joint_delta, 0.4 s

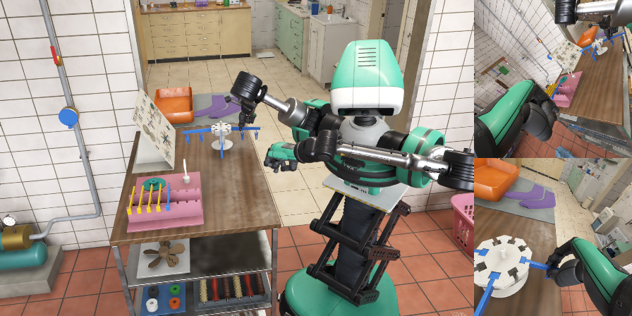R joints 142 27 87 124 -82 -19 -17, -24 -678 95, 12 -25 -96, -86 -51 3, 0, tips 14 40 124, 23 53 125, 8 56 125, -10 43 56, -22 42 51. L joints -50 145 82 97 147 -46 -38, 453 -80 305, 0 -36 -93, -2 93 -36, 0, tips 21 -44 80, 17 -48 124, 6 -44 74, -10 -40 66, -22 -39 60. Torso joints 189. Base. Camera 1230 525 907, -62 -61 -49, -69 72 -4

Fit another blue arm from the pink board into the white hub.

R319434551487238408993499t503512496i499495498m498493497r500500500l500499500 L501498500502500501501500t500500500i500499500m500501500r500500500l500500500 B500500500
